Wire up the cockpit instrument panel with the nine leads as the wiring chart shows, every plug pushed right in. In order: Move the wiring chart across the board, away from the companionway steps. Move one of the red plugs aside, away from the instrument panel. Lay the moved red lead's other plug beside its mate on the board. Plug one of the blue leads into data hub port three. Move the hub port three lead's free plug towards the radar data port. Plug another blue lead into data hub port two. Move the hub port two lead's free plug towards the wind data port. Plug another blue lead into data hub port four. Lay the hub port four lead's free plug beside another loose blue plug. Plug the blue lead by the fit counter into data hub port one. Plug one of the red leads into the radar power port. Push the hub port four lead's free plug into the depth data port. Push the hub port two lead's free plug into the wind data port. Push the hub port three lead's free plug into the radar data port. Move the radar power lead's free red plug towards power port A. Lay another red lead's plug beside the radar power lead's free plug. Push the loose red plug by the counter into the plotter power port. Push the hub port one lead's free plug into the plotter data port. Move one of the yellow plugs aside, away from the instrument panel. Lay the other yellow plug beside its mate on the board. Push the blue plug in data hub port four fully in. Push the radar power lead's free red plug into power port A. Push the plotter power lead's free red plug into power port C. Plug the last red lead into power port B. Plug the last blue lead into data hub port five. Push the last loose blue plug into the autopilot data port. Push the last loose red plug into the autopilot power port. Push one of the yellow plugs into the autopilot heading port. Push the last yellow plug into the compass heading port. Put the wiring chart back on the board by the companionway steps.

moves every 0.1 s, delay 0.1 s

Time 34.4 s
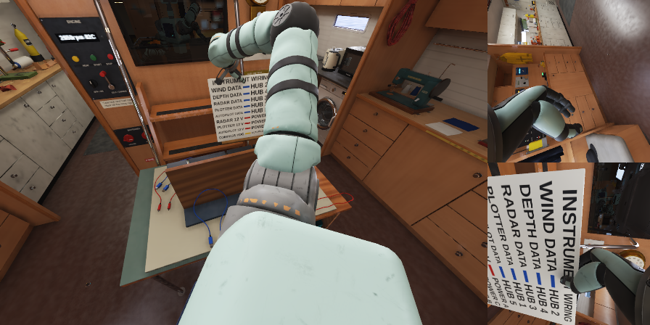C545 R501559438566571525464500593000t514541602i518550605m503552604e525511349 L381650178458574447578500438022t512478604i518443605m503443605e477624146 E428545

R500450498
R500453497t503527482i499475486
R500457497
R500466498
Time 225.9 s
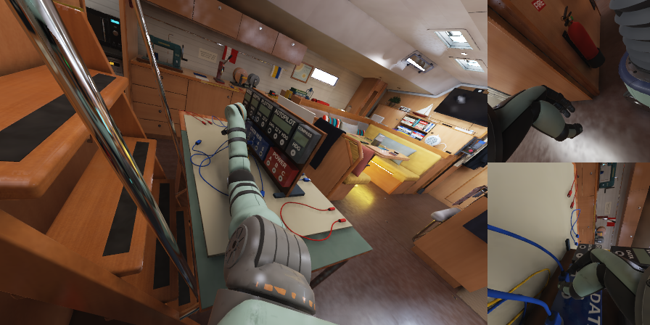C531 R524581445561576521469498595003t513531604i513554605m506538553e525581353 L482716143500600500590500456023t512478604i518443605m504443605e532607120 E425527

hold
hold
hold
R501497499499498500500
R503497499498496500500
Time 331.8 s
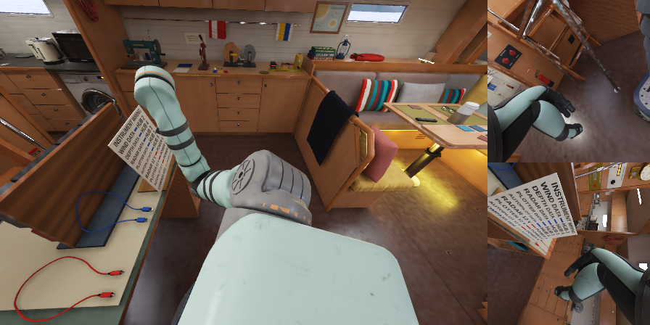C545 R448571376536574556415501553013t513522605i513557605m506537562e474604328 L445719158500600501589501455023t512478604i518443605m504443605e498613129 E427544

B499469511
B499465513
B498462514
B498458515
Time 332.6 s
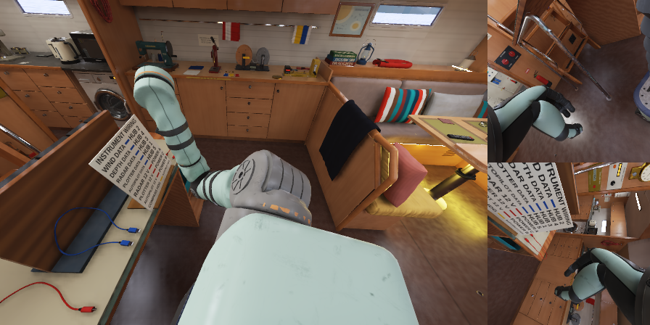C545 R448570376536574557415500553013t513522605i513557605m506537562e473604327 L445719158500600501589501455023t512478604i518443605m504443605e497613128 E427544

B499443521
B498441522
B498438522
B498436522
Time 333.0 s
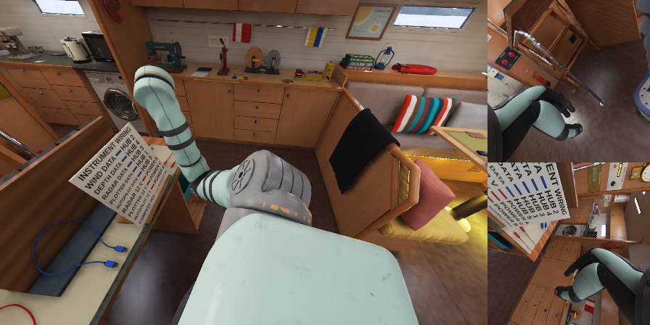C545 R448571376536574557415501553013t513522605i513557605m506537562e473604326 L445719158500600501589500455023t512478604i518443605m504443605e496613127 E427544

B498434523
B498433524
B498431525
B498430526
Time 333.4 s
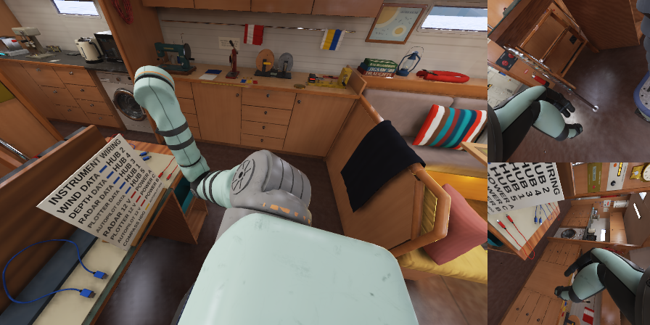C545 R448570376536574557415500553013t513522605i513557605m506537562e473604326 L444719158500600501589501455023t512478604i518443605m504443605e496613127 E427544

B498428526
B498427526
B498426526
B498426527
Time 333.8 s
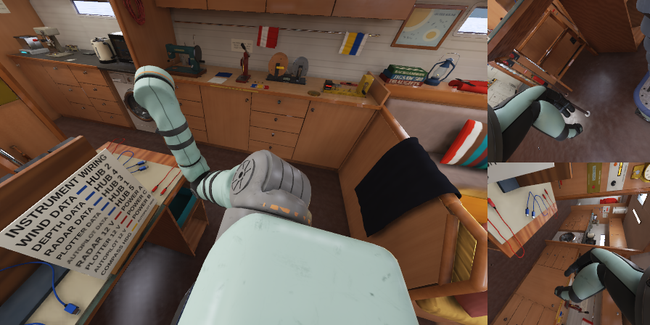C545 R448570376536574557415500553013t513522605i513557605m506537562e473604326 L444719158500600501589501455023t512478604i518443605m504443605e496613126 E427544

B498426527
B498426527
B497426526
B497426526
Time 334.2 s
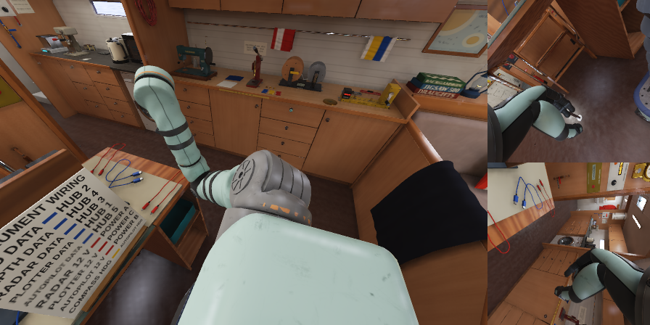C545 R448571376536574556415500553013t513522605i513557605m506537562e473604326 L444719158500600501589501455023t512478604i518443605m504443605e496613126 E427544

B498426527
B498426527
B498428526
B498429525
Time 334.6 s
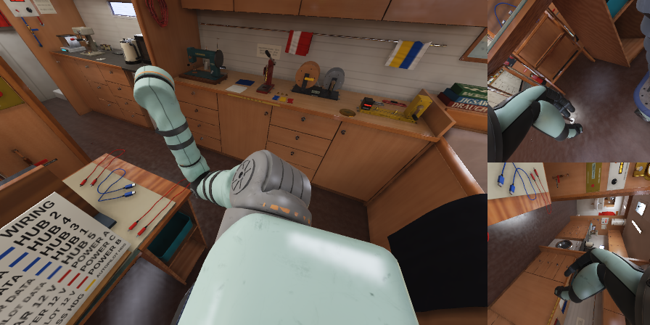C545 R448571376536574556415500553013t513522605i513557605m506537562e473604329 L444719158500600501589501455023t512478604i518443605m504443605e498613130 E427544

B498430525
B498431525
B498433524
B498435523
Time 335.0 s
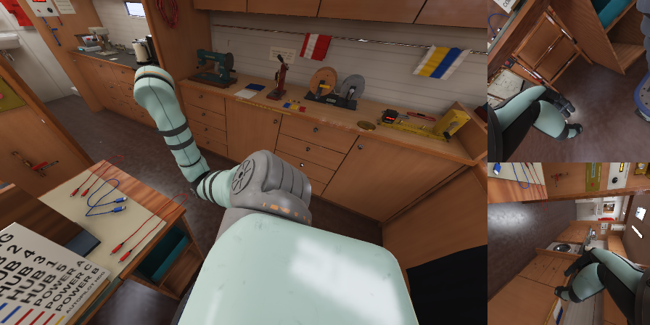C545 R448571376536574556415500553013t513522605i513557605m506537562e473604326 L444719157500600501589501455023t512478604i518443605m504443605e496613126 E427544

B498438522
B498440522
B498442521
B498444520
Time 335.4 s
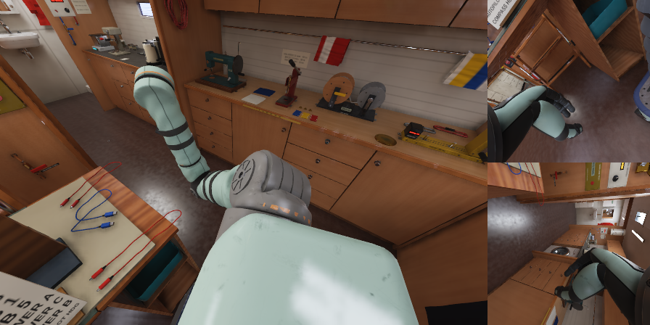C545 R448571376536575556415500553013t513522605i513557605m506537562e473603326 L444719157500600501589501455023t512478604i518443605m504443605e496613127 E427544

B499447519
B499450518
B498453517
B498457515
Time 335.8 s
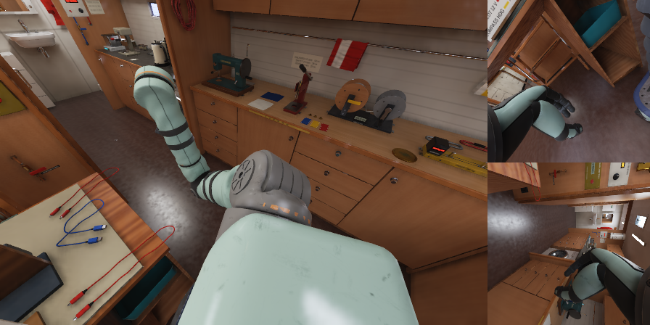C545 R448571376536575556415501553013t513522605i513557605m506537562e473603326 L445719157500600501589500455023t512478604i518443605m504443605e497613127 E427544

B498460514
B499463513
B499467512
B499471511
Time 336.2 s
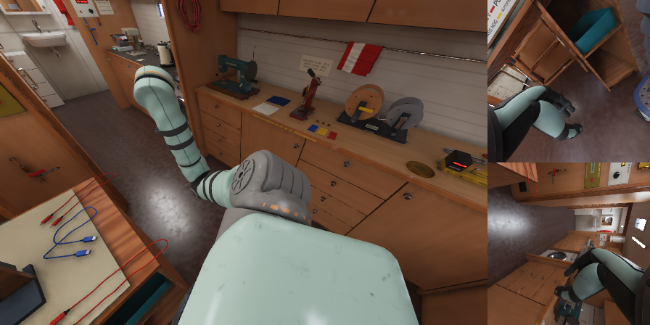C545 R448571376535575556415500553013t513522605i513557605m506537562e473603327 L444719157500600501589501455023t512478604i518443605m504443605e497613128 E427544

B499474510
B499477508
B499481506
B499486505
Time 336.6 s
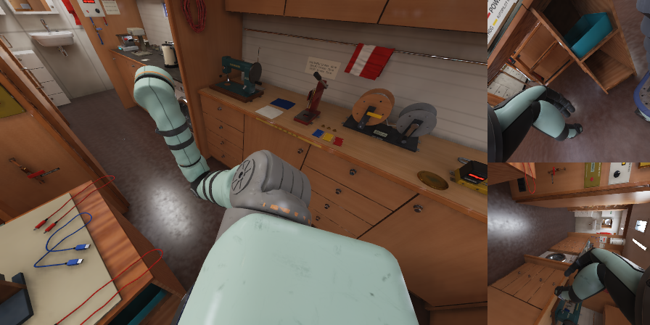C545 R448571376536575556415501553013t513522605i513557605m506537562e473603328 L445719157500600501589500455023t512478604i518443605m504443605e498613128 E427544

B499490504
B500493503
hold
hold
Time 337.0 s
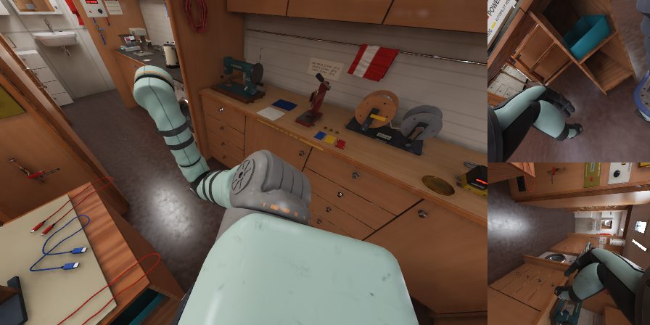C545 R448571376535575556415500553013t513522605i513557605m506537562e473603329 L444719157500600501589501455023t512478604i518443605m504443605e498613129 E427544

hold
hold
hold
hold
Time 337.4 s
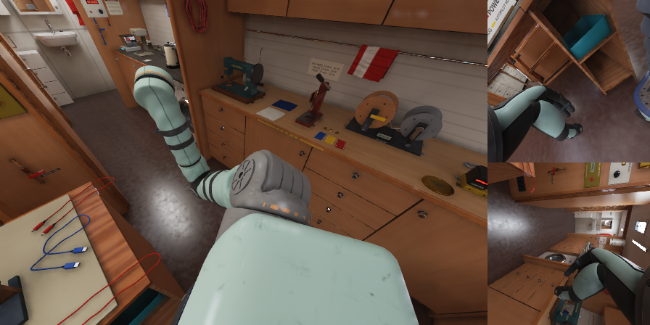C545 R448571376536574557415500553013t513522605i513557605m506537562e474604329 L445719158500600501589500455023t512478604i518443605m504443605e498613130 E427544

hold
hold
hold
E505500
E522499
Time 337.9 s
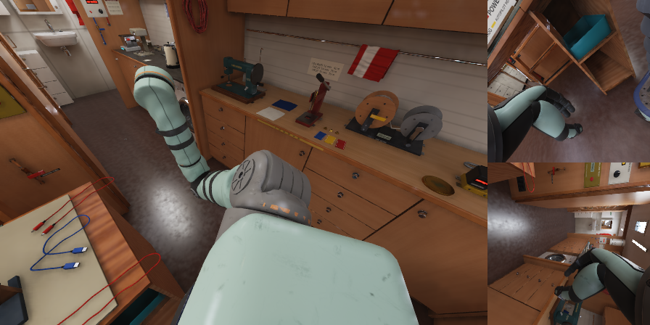C545 R448571376536574556415500553013t513522605i513557605m506537562e474604329 L445719158500600501589500454023t512478604i518443605m504443605e498613130 E427544

E548498
E579498
E607497
E631496
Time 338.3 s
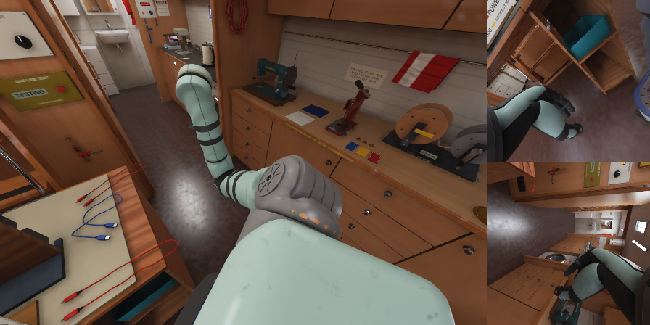C545 R482571384548574547429500571013t513522605i513557605m506537562e497604333 L430719172500600501576500435023t512478604i518443605m504443605e476613133 E440544

E648495
E658495
E659495
E651495
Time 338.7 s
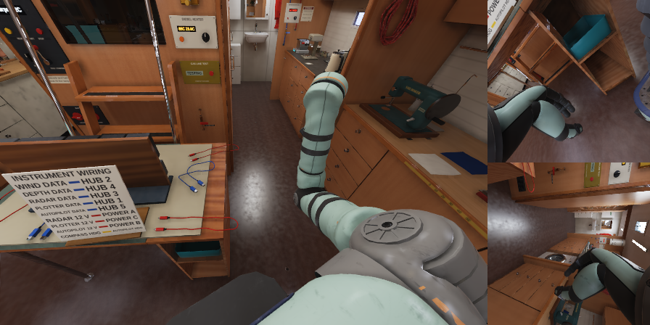C544 R579571363566574509486500599013t513522605i513557605m506537562e560604313 L409719226500600501522500402023t512478604i518443605m504443605e422613167 E477543

E635495
E613496
E584497
E551498
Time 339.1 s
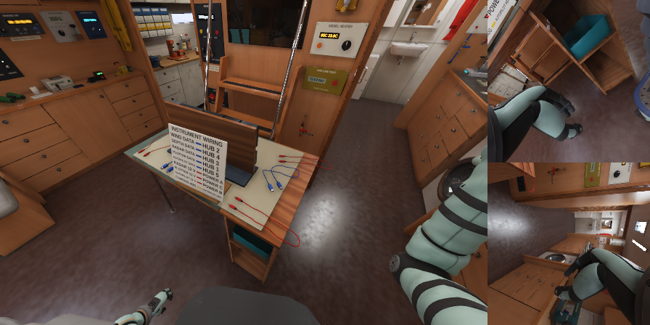C543 R640571298560574471543500590013t513522605i513557605m506537562e596604267 L422720276501600500465500406023t512478604i518443605m504443605e401614220 E511541

hold
hold
hold
hold
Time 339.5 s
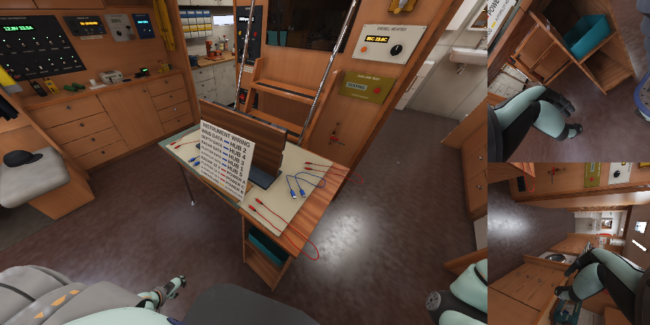C543 R647571279556574464554500584013t513522605i513557605m506537562e600604254 L429720285501600500453500412023t512478604i518443605m504443605e401614232 E518541

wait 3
R500500501
R500505505500499501500
R499512510501498502500
R498520517501496504500e499508489
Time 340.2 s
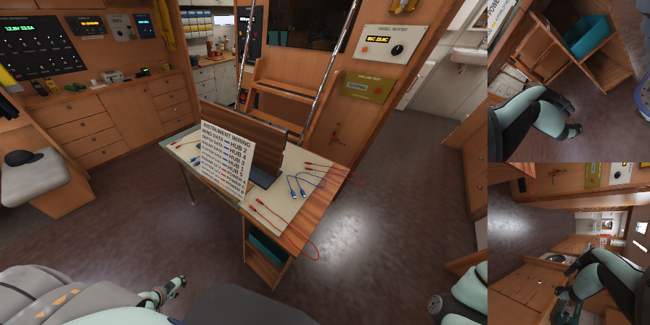C543 R647572280556575464554501584013t513522605i513557605m506537562e600605253 L429720286501600500453500412023t512478604i518443605m504443605e401614232 E518541

R498529522501495505500e498511486
R497539526502494506500e498514479
R495549528503494507500e498515474
R493560527503494508500e497516469
